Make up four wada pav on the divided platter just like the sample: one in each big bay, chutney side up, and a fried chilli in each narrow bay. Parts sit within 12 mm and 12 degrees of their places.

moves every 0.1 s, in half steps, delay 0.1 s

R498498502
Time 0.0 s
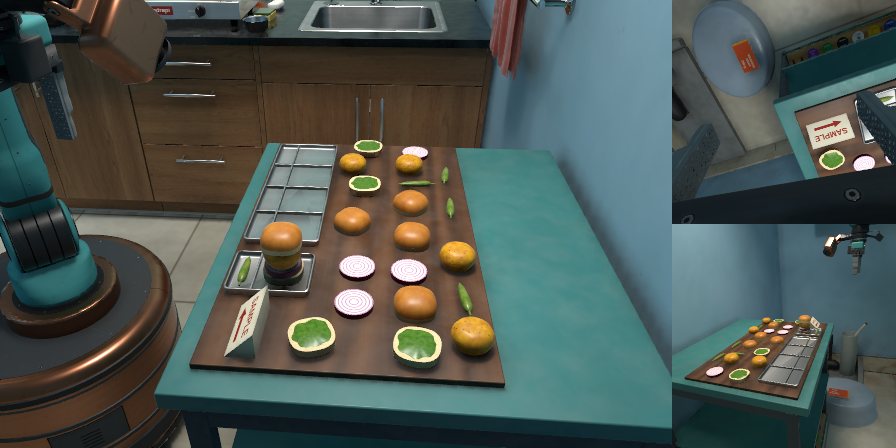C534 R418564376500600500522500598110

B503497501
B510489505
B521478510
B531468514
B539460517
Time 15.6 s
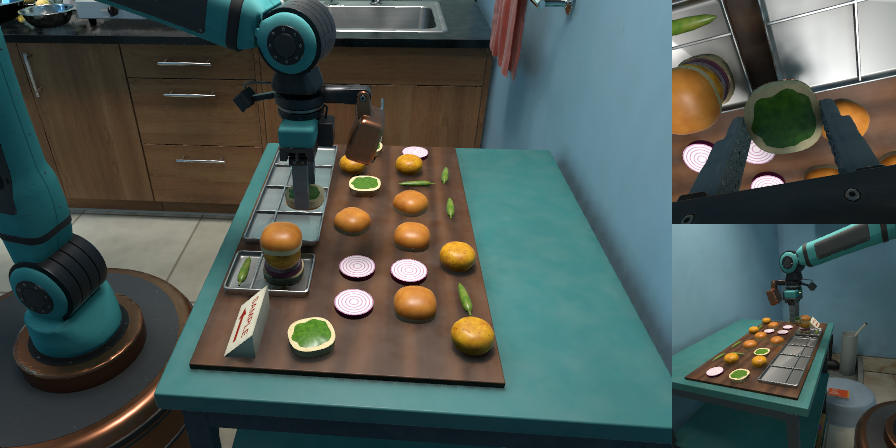C534 R483608431500600499510501600055

R478572548
R492566519
R497554506
R498540502
R498528500
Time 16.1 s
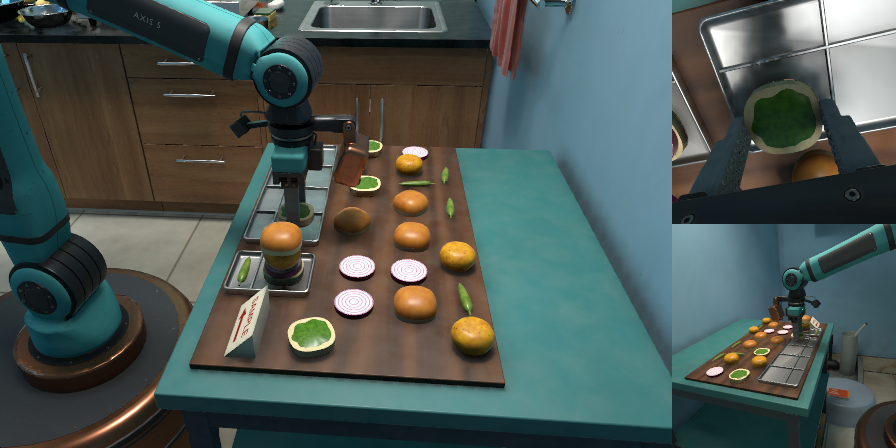C534 R479622439499600500509500600055

R498518500
R498510500
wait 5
R498498500
R498498498
hold
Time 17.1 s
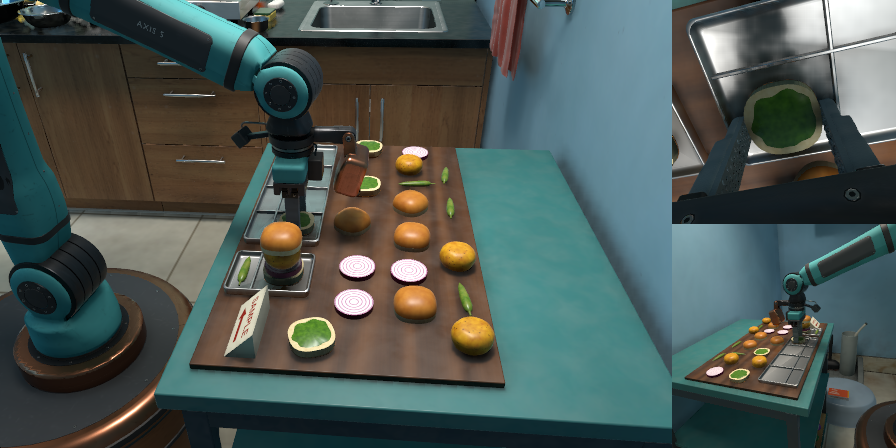C534 R479625439499600500509500600055

hold
hold
R498498500500500498516
hold
hold
hold
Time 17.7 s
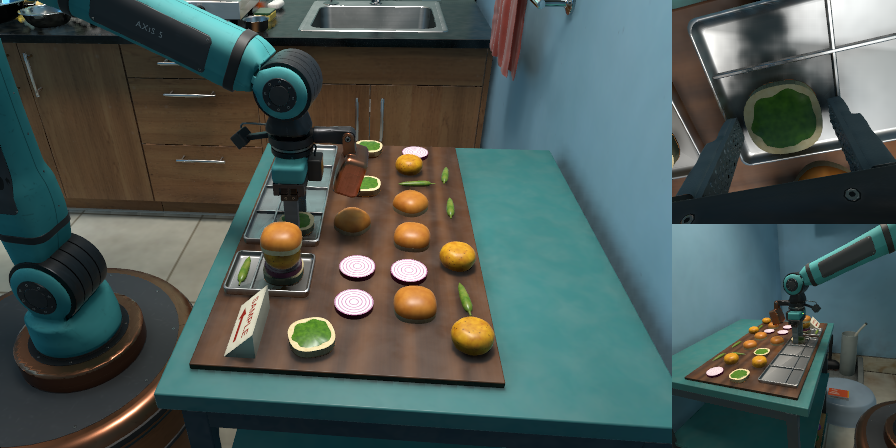C534 R479625439500600500509500600071

R498494502
R498484502
R498470500
R500450498
R499430490500498500500
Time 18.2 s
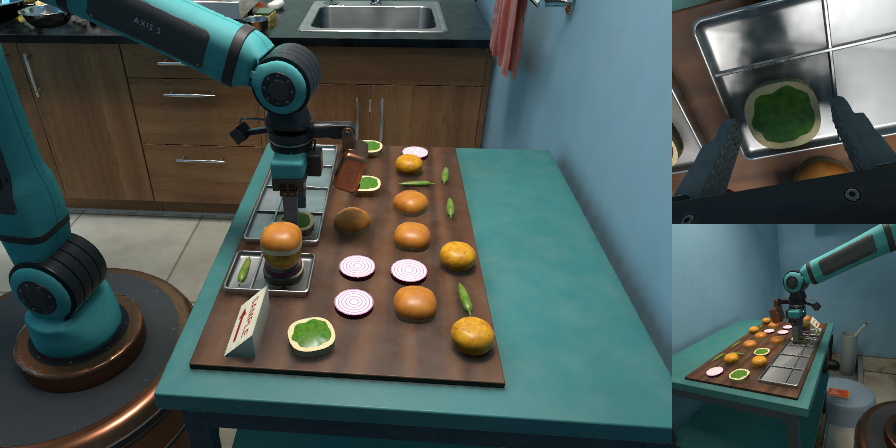C534 R479623439500600500509500600071

R503414464500494500500
R506408431500488500500
R512414393500482500500
R516426369500478500500
R518446353498476500500
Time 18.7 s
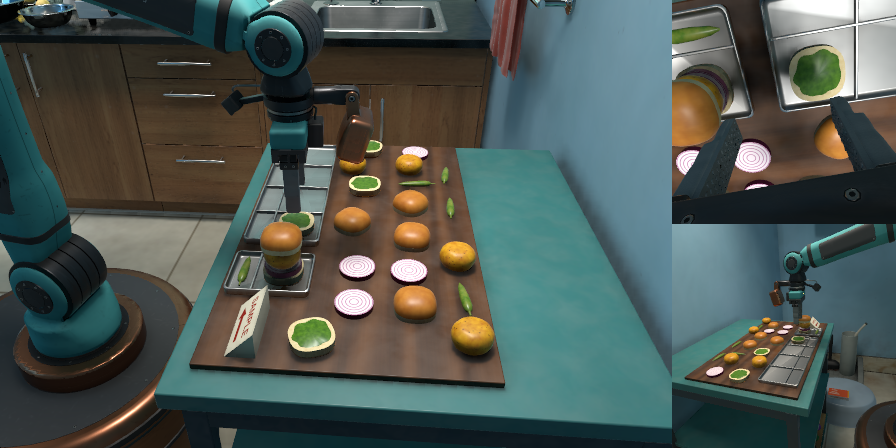C534 R481605427500600500501500600071

R519470346498476502500
R518496345498476502500
R518520345498476502500
R517542349498476500500
R515558359498476500500
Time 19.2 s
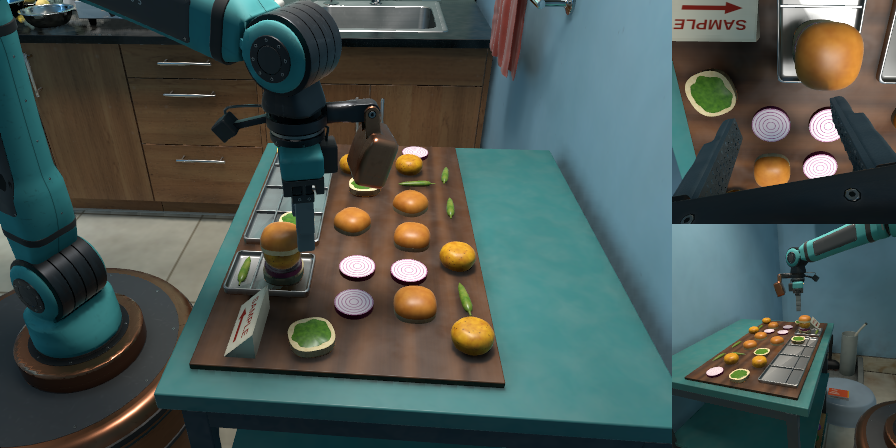C534 R485602395500600500484500599071

R512568388498480500500
R509570422498486500500
R504558460
R500544484
R499524498
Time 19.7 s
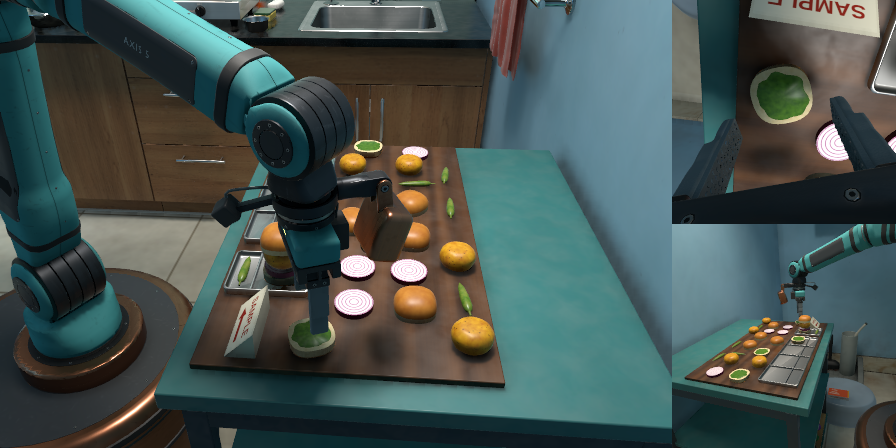C534 R487616375500600500473500596071

hold
R499500502
hold
hold
R499506502
R499516504500502500500
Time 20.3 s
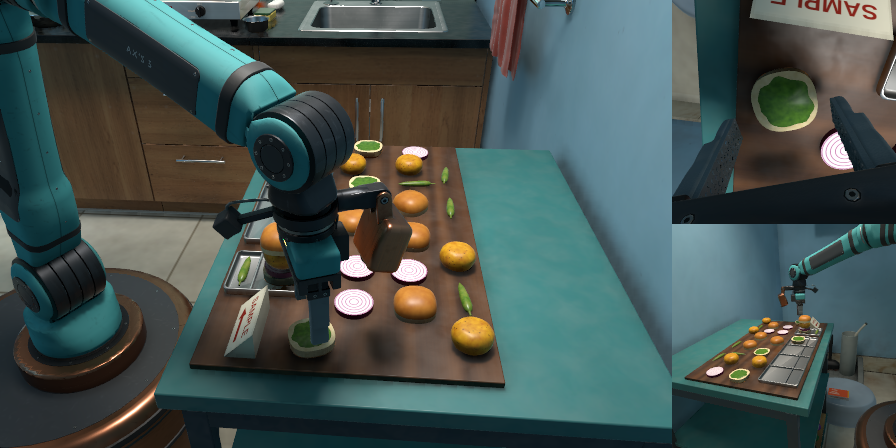C534 R487618375500600500473500596071

R499528504
R497532503500504500500
R497532503500502500500
R498528501
R499518502
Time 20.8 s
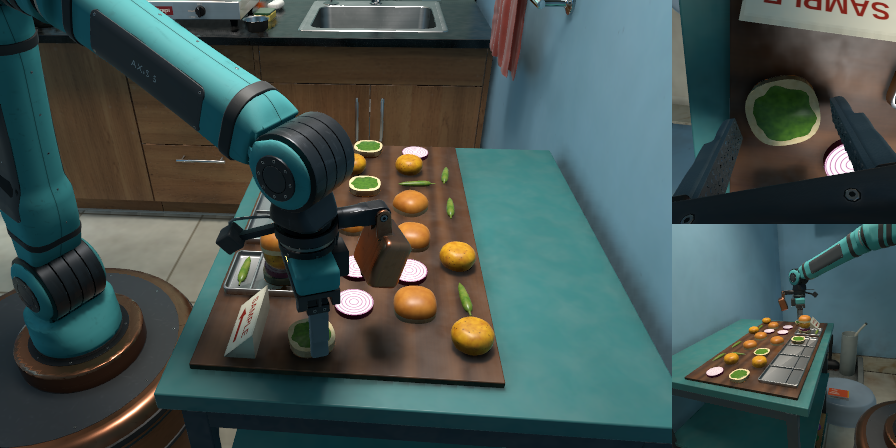C534 R487624375500600500474500597071

R499510502
hold
hold
hold
R498498501500500500482
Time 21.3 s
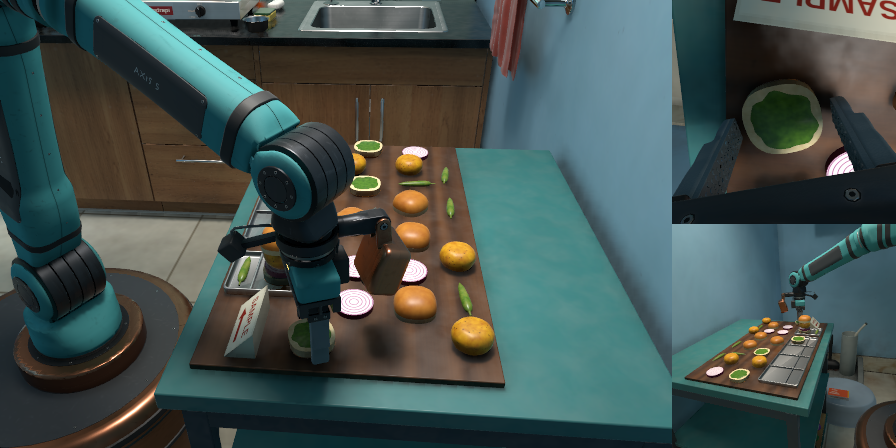C534 R487626375500600500474500597071

hold
hold
hold
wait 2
R499484502
R498468506
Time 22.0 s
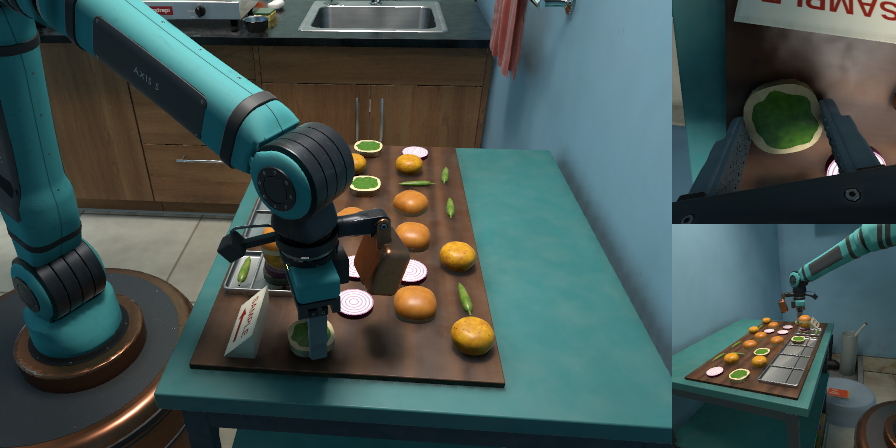C534 R487626375500600500474500597056

R497442520500502500500
R494420544500504500500
R493400583500510500500
R490390619500514500500
R489392646500516500500
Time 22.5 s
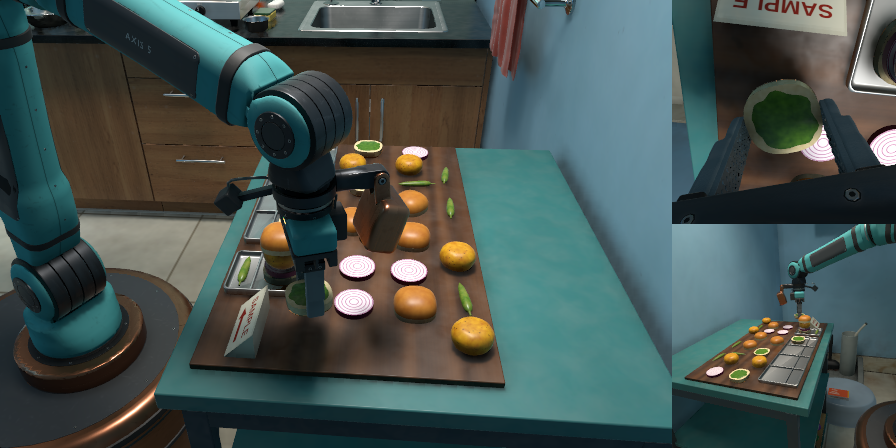C534 R487613384500600500478500597056

R486402657500518500500
R487436661500518500500
R487476660502518500500
R488524660502518500500
R486558659502518500500
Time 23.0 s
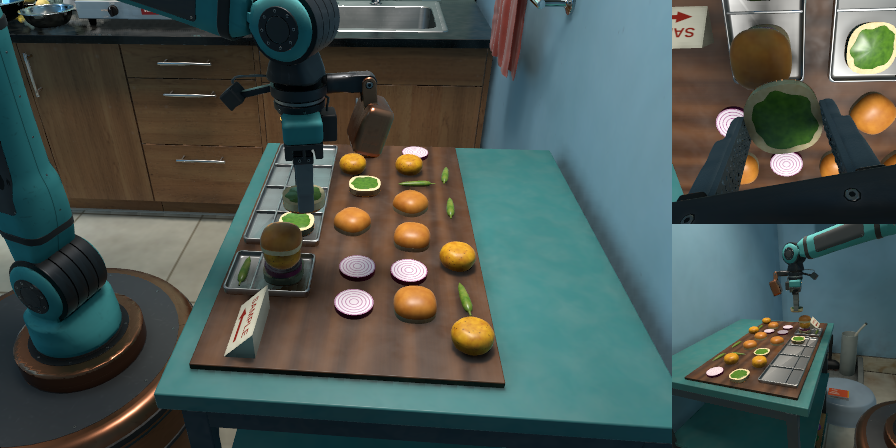C534 R484598416500600499490501600056

R486580661502518500500
R485586661502518498500
R487584654502518498500
R487576642502516498500
R490566606502512500500
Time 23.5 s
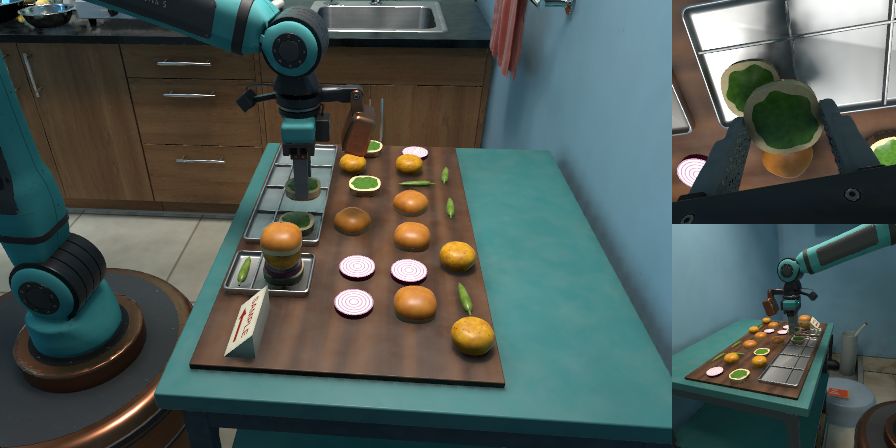C534 R482614449500600499504501600056

R493554570502508500500
R496542534
R499528514
R498516504
R498508500
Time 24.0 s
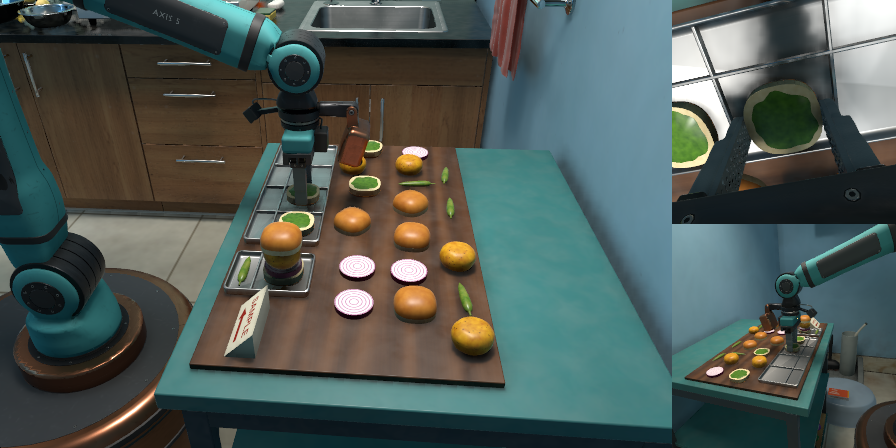C534 R481625461500600500508500600056

hold
hold
hold
R500498500500500500515
hold
R498496500
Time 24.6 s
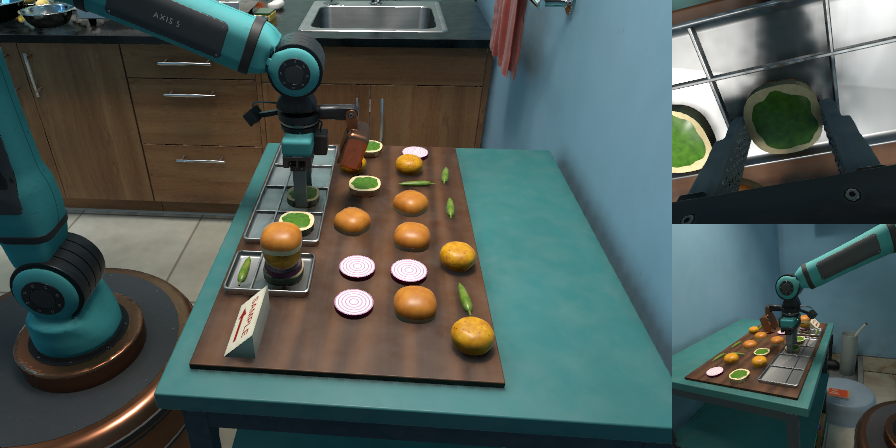C534 R481625461500600500508500600057

R498496500
hold
R500488500
R504478502
R523464510
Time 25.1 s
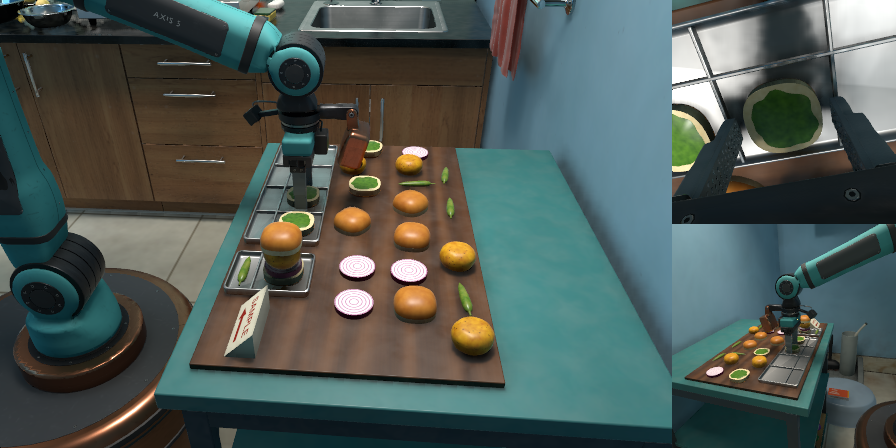C534 R481625461500600500508500600071

R548456520
R581458532500498500500
R604466542
R614480545
R605494542500498500500
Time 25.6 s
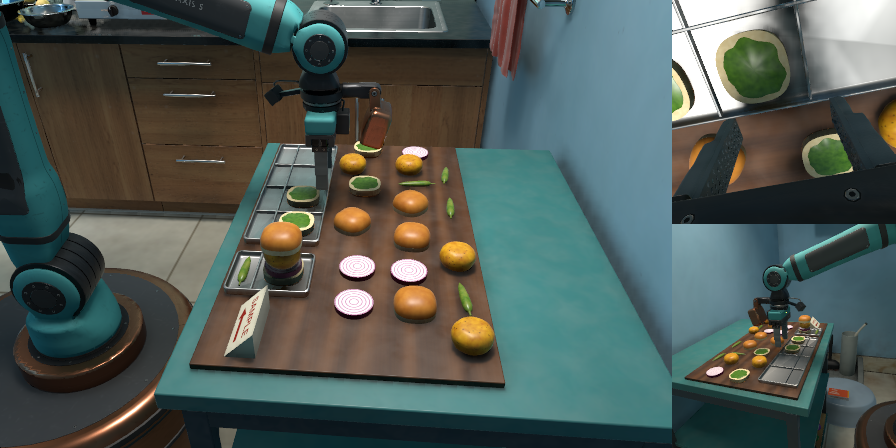C534 R493617466500600500508500600071

R578504530
R547510519
R521508509
hold
hold
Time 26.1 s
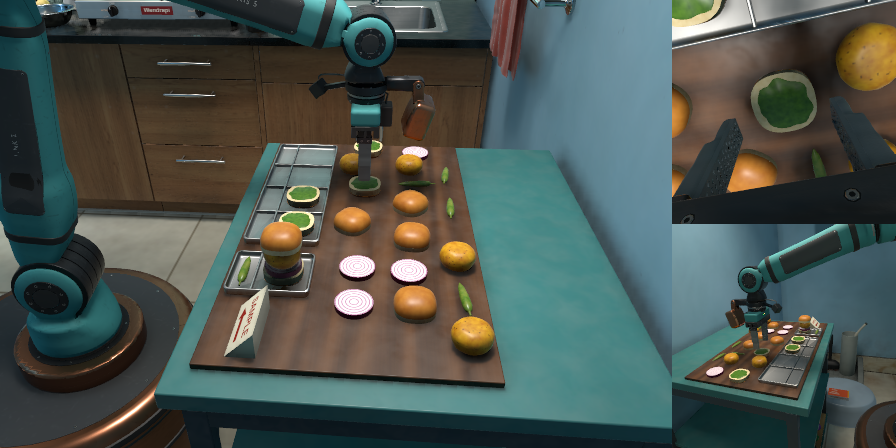C534 R509618472500600500507500600071

hold
R498506500
R498516500
R498526500
R498532498
R498532498
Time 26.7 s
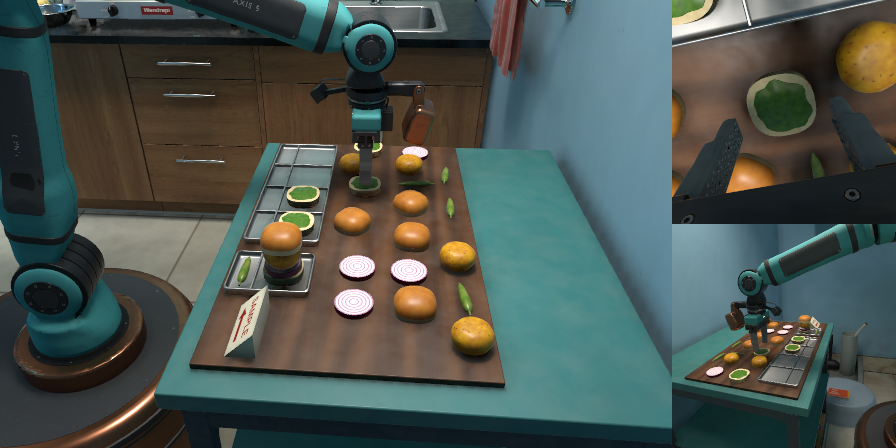C534 R509621472500600500507500600071

R498528498
R498518500
R498510500
hold
hold
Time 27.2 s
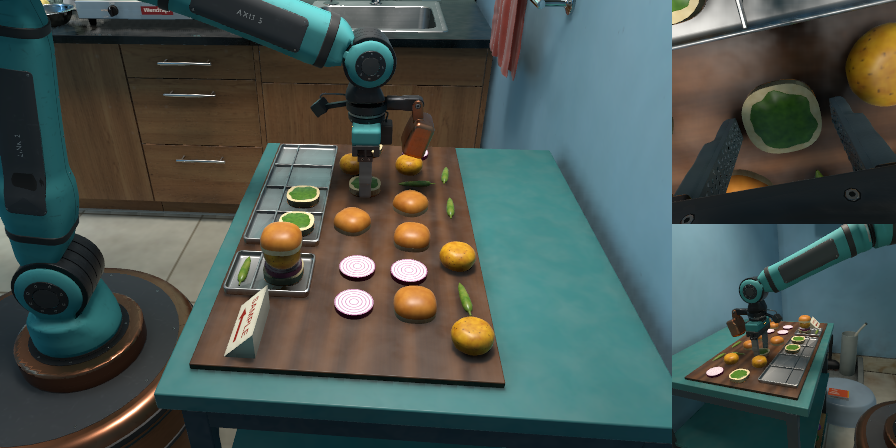C534 R509626472500600500507500600071

hold
R498496500500500500483
hold
hold
hold
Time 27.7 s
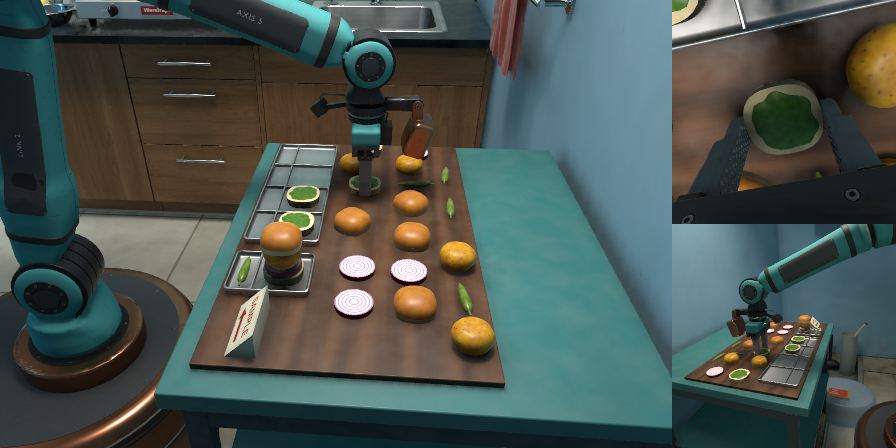C534 R509626472500600500507500600056

hold
R498498500500500498497
hold
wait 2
R498486498
R496474500
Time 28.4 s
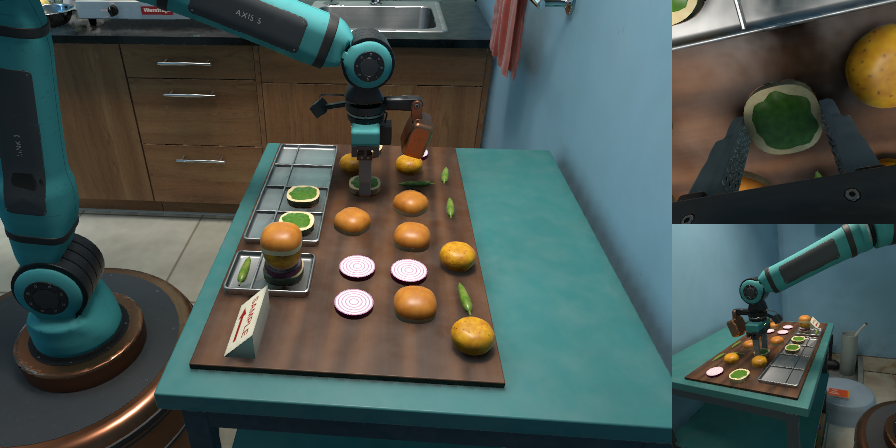C534 R509626472500600500507500600056

R486456505
R471446512
R436446526500502500500
R402458540
R383484548502504502500
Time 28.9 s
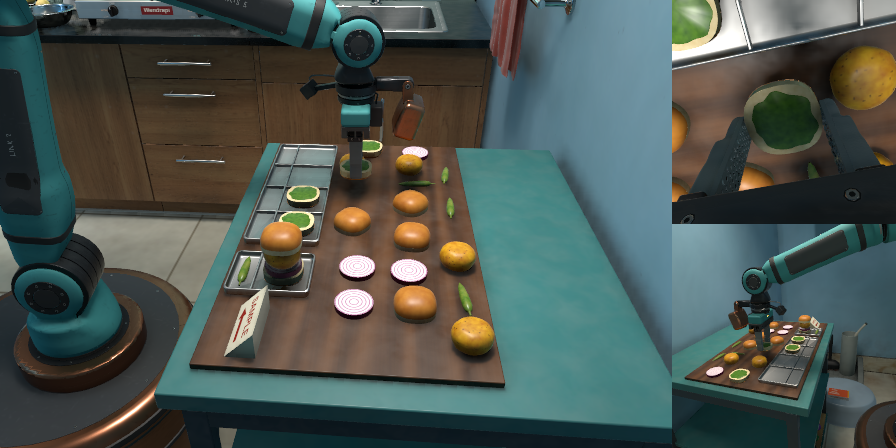C534 R503618475501600500507500600055

R383510549502504502500
R414532535
R446542523
R475540510
R490532503500500500500
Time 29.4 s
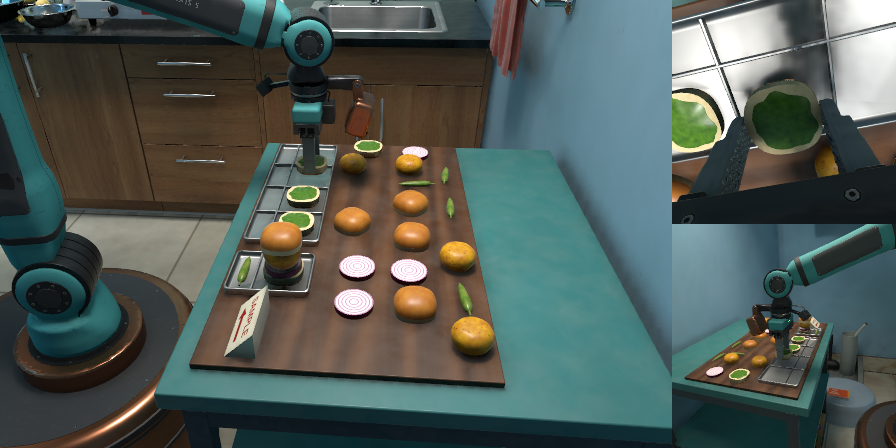C534 R484621483500600500509500600056

R496520500
R498510500
hold
hold
hold
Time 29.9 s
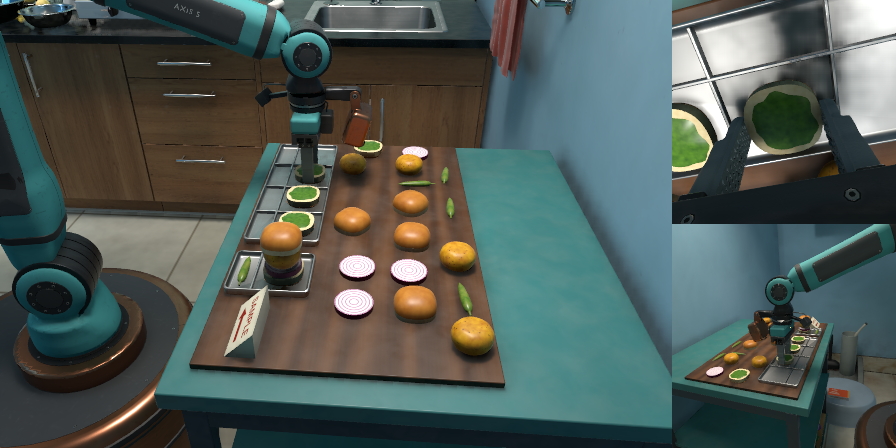C534 R483625483500600500509500600056

R498498498500500500515
hold
hold
R500496500
R500494500
R500484502
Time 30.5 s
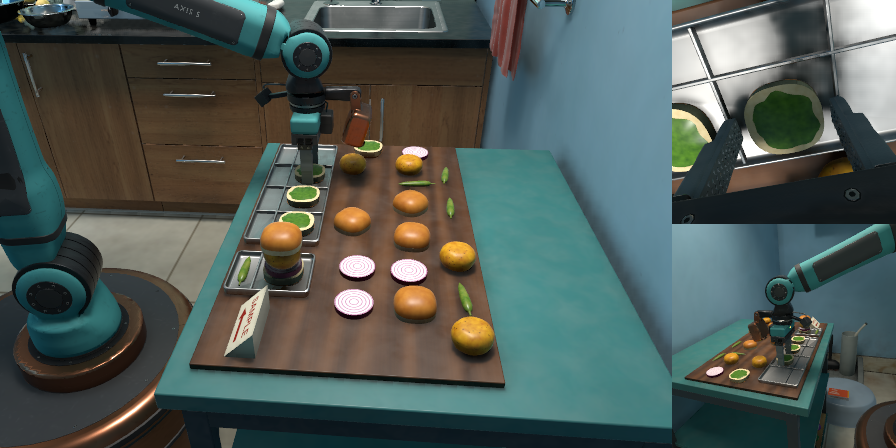C534 R483625483500600500509500600071

R507470507
R529452530500504500500
R557442555500506500500
R586448584500508500500
R606464603500510500500
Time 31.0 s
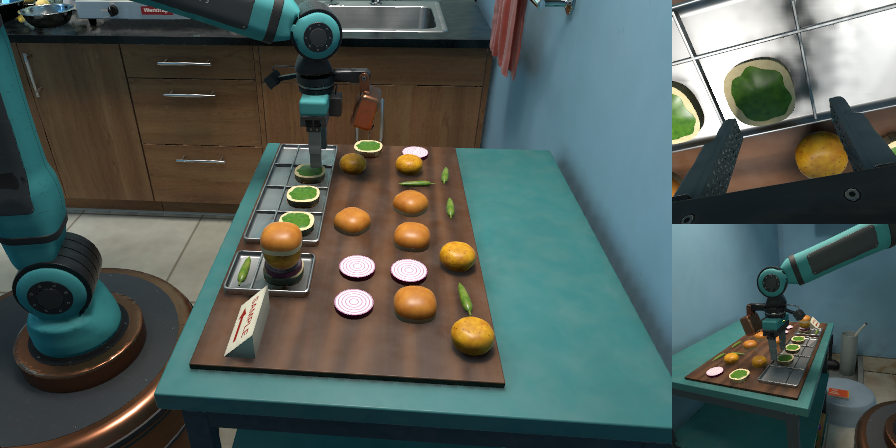C534 R489618489500600500511500599071

R612484612500510500500
R607502607502510500500
R581516583
R553522554502504498500
R525516526
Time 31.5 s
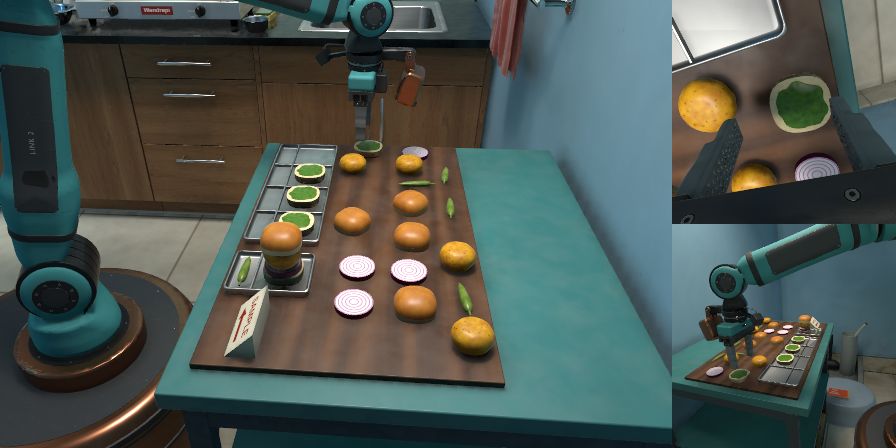C534 R511616510499600500517500598071

hold
hold
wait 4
R499498496
hold
hold
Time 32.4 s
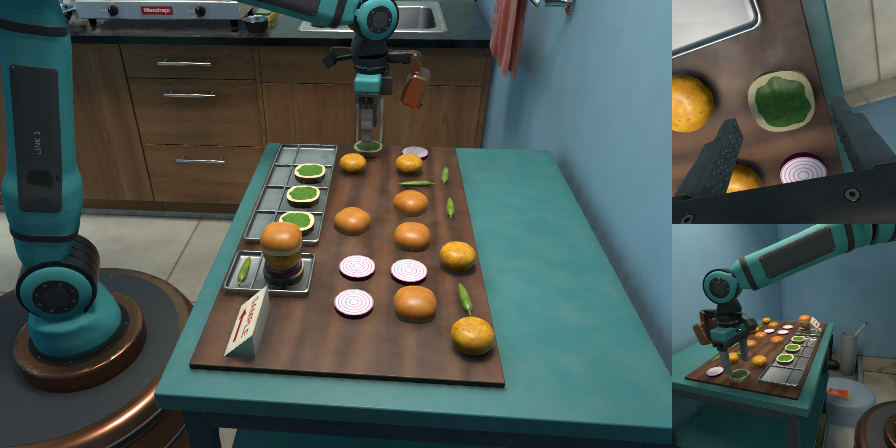C534 R513618512500600500518500598071

hold
R498506498500502500500
R498514498
R498526498500504500500
R498532498
R496532499
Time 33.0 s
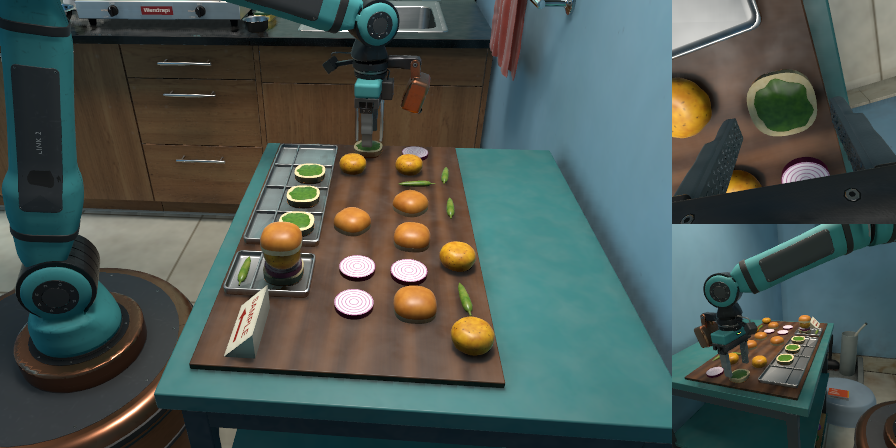C534 R513621512500600500519500598071

R498528498
R498516498
R498510498
hold
hold
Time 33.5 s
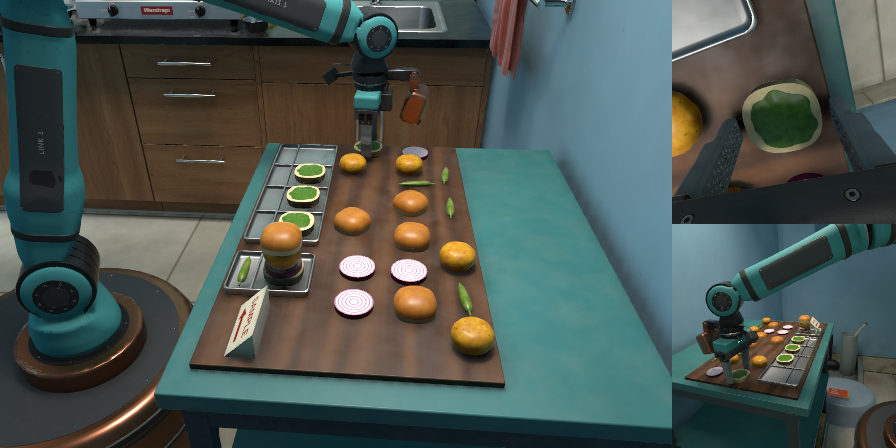C534 R513626512500600500520500598071

hold
R498496498500500500483
hold
hold
hold
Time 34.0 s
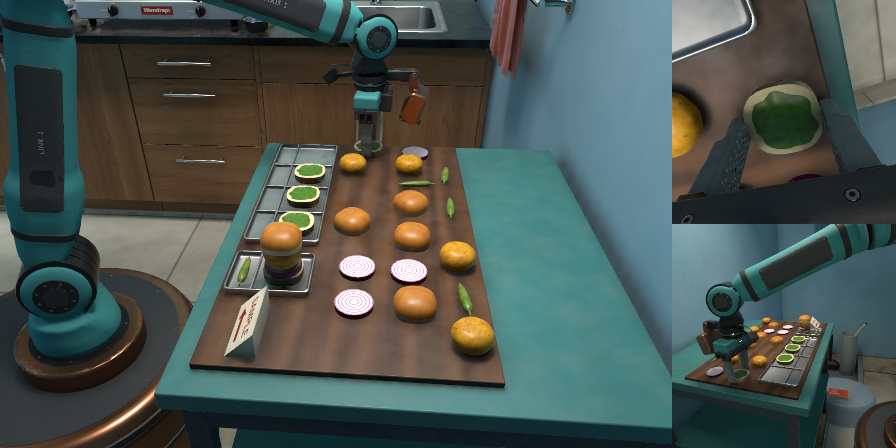C534 R513626512500600500520500598056

hold
R500498498500500500497
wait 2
R498486498
R496472499
R485454495
R467444490500496500500
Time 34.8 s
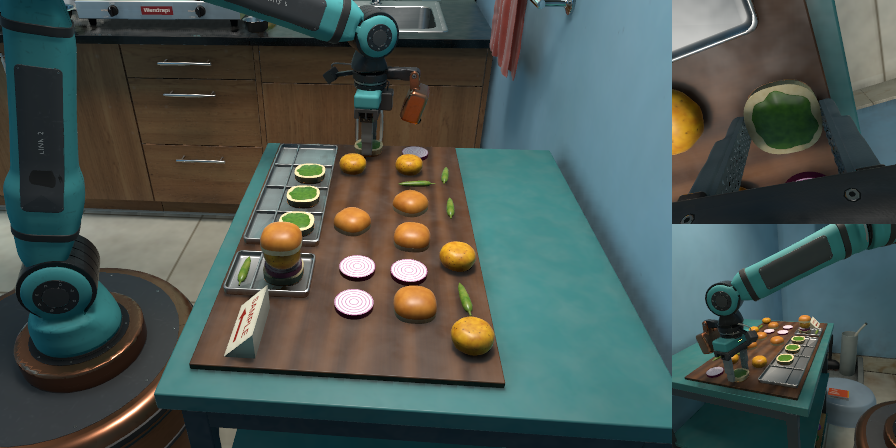C534 R513625512500600500520500598055

R431446481500492500500
R397458473500486500500
R375484470500484500500
R377508469502484500500
R408532476
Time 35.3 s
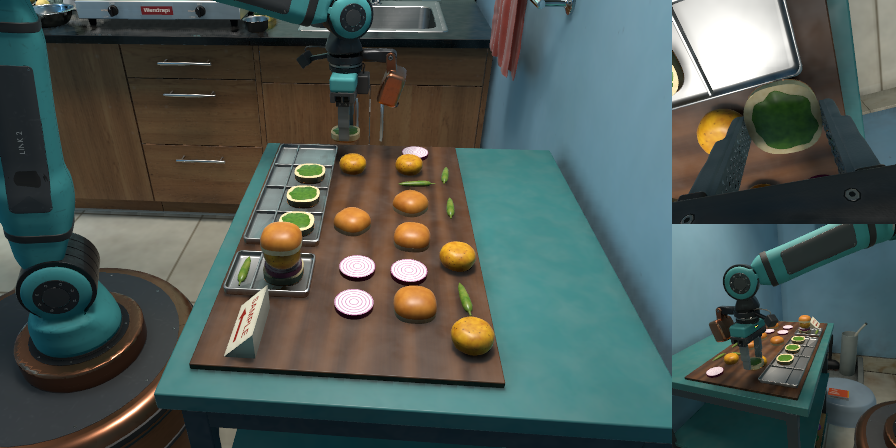C534 R498616508500600500513500599055

R442540484500494502500
R473540492
R490532497
R496520498
R498510500
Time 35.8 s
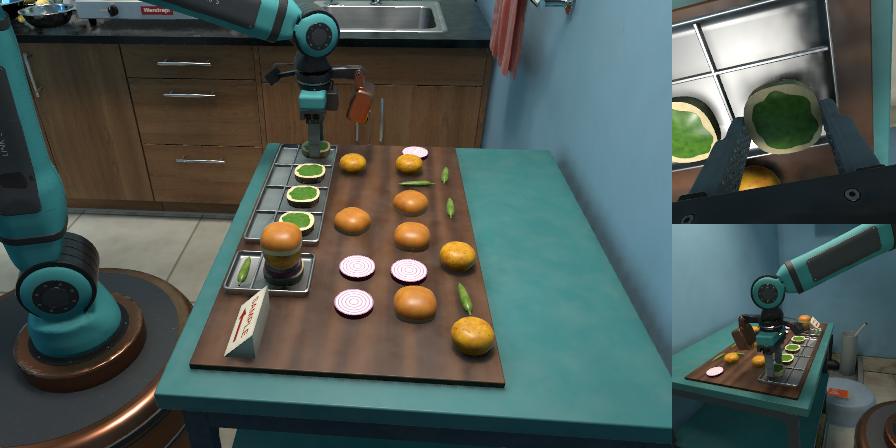C534 R486624505500600500508500600055

hold
hold
hold
R498498498500500498515
hold
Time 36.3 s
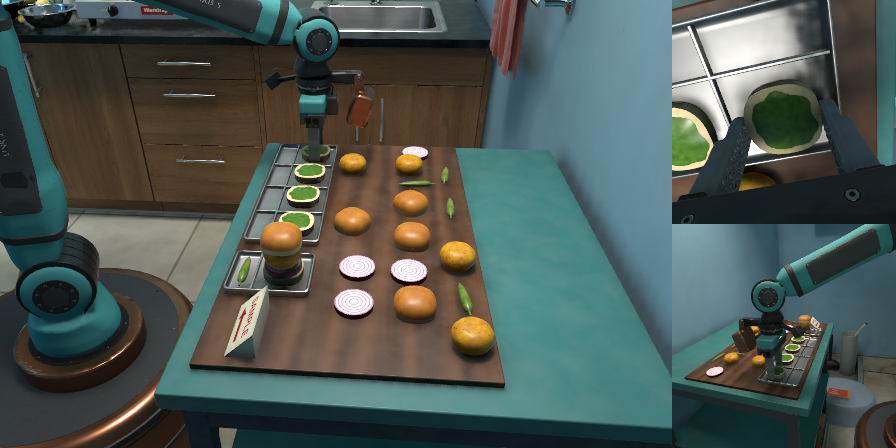C534 R486625505500600500509500600059

R498496498
hold
hold
R500486498500498500500
R505472494500494500500
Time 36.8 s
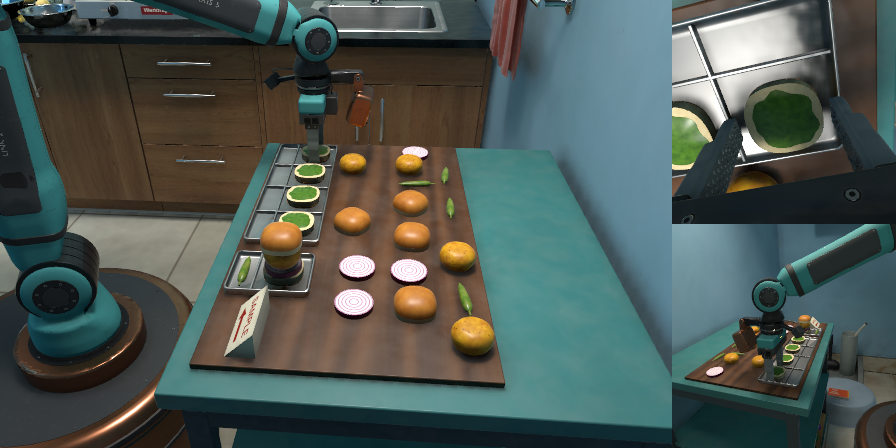C534 R486625505500600500509500600070

R526454476500480500500
R551444452500462500500
R583448426500440500500
R603460407500424500500
R617476398500416500500
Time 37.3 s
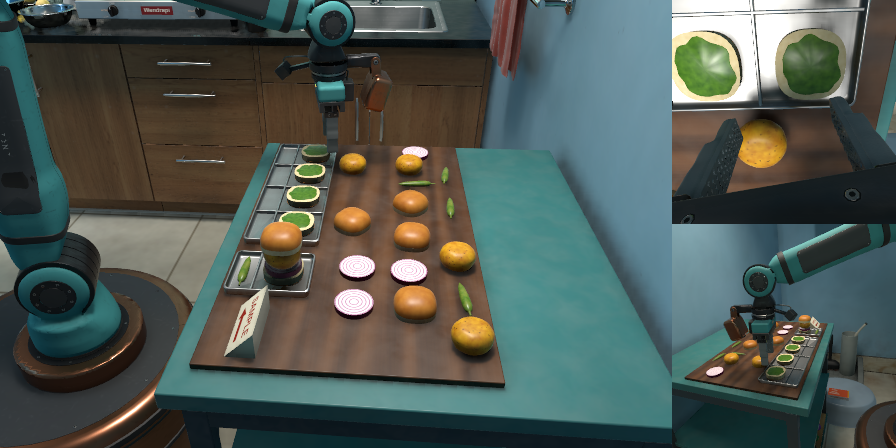C534 R495616496500600500484500599070

R621488392500412500460
R620496393500412500500
R620498391498412499500
R621498394498412499500
R620498393499412499500
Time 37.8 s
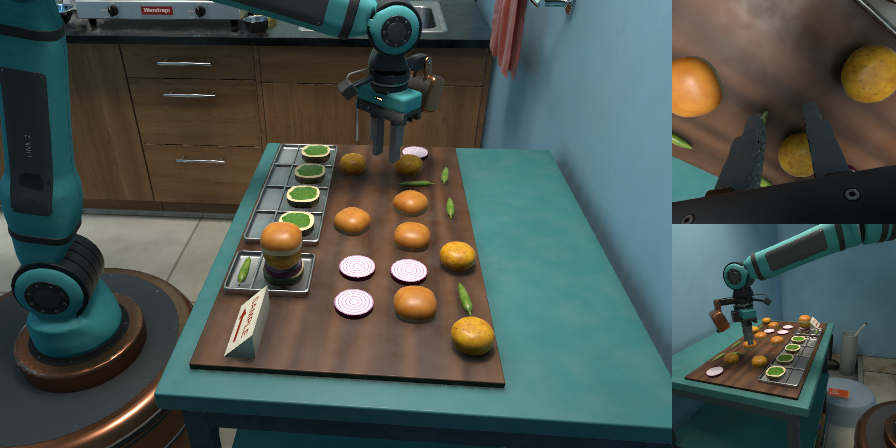C534 R521614474500600501428499569030

R615504398499414498500
R605512404499422498500
R579518429499442498500
R552522453499462498500
R524514478
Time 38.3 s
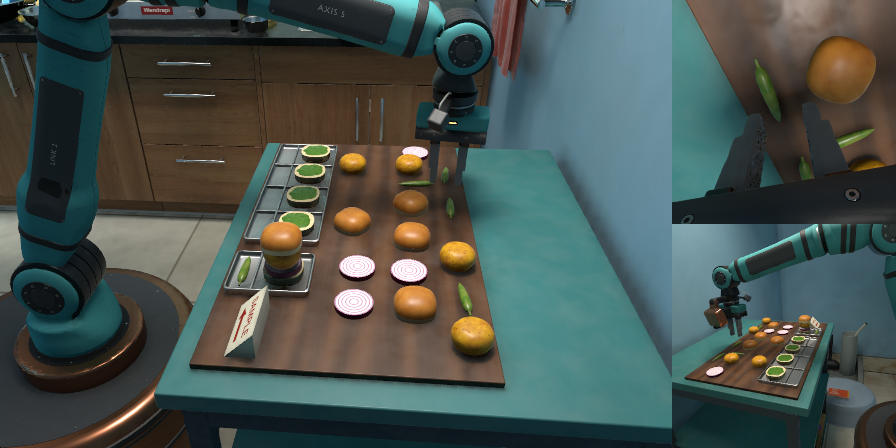C534 R543617455500600501402499521030

R509506492500492498500
hold
R498498500
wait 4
R498496502
hold
hold
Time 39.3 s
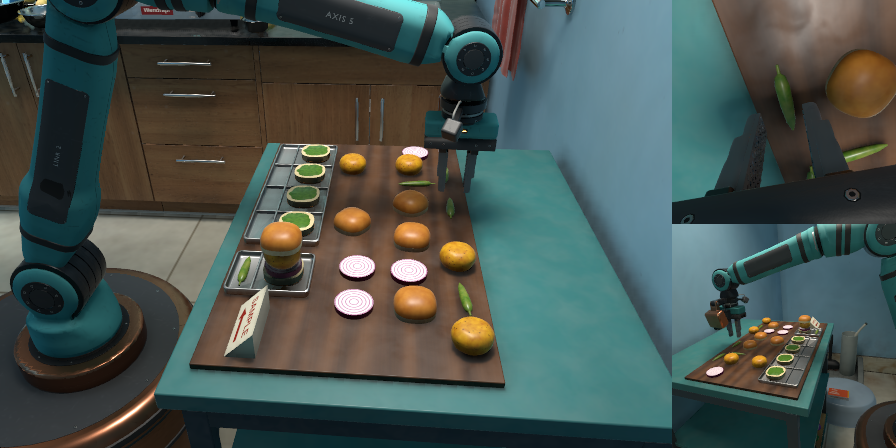C534 R545618453500600500401500515030

hold
hold
R496508501
R496520501
R496534501
R496540499500498500500
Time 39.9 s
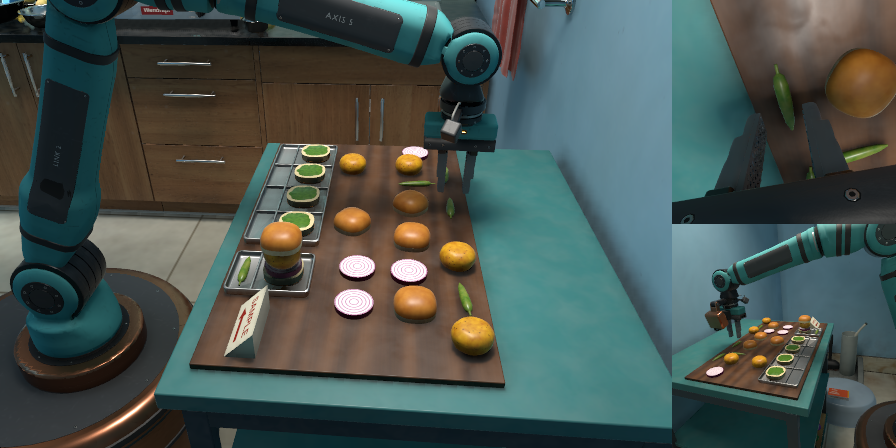C534 R545619453500600500401500515030

R498540498
R498534498
R498522500
R498512500
hold
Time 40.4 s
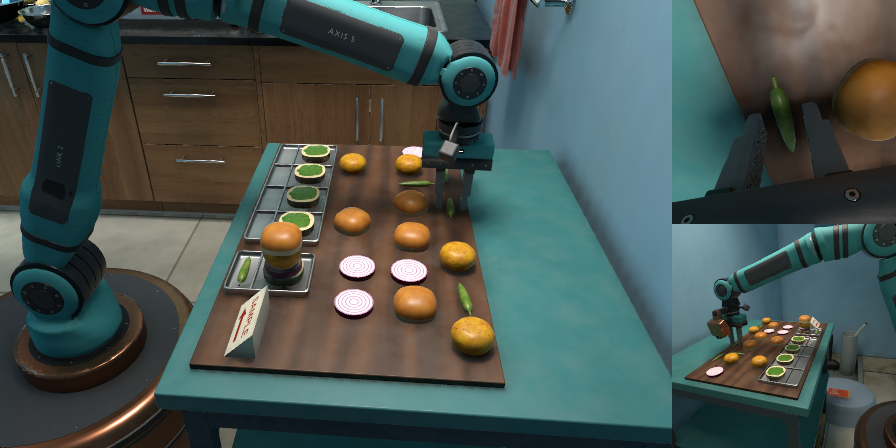C534 R545627453500600500401500514030

hold
R498498500500500500480
hold
hold
R498498500500500500497
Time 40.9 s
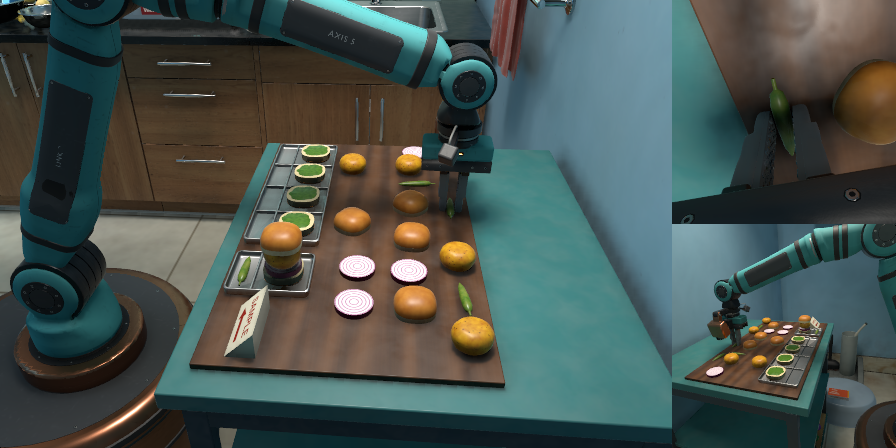C534 R545628453500600500401500514013

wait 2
R498486500
R496474499
R486456498
R469446494
R434446489
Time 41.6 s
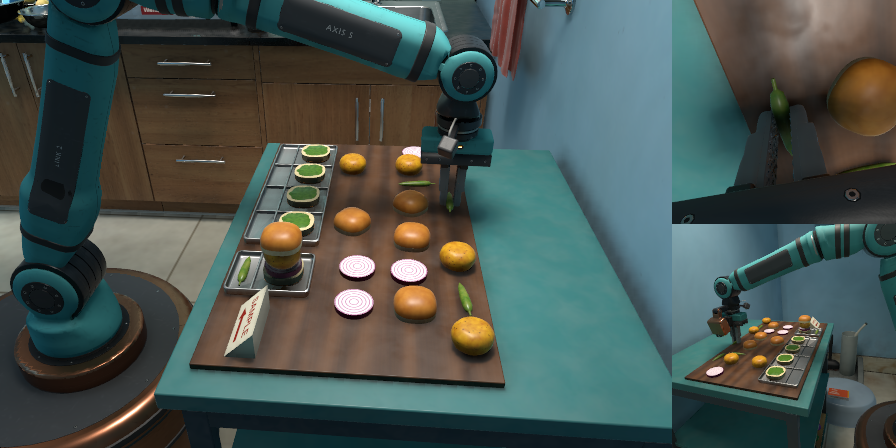C534 R544624453500600500401500514012

R398452482498498500500
R368470479
R353482476500496500500
R347494476
R347498474
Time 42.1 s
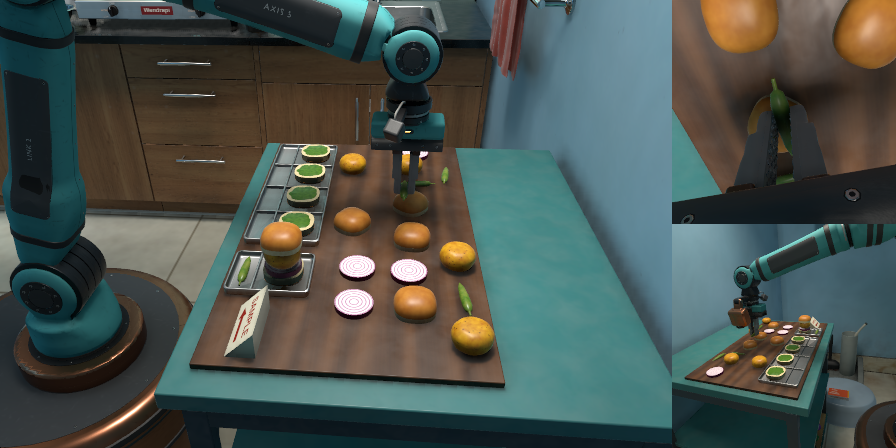C534 R521617449501600500401501513012

R346498475500498502500
R346498475
R346496474498498502500
R348498475498498500500
R354508476
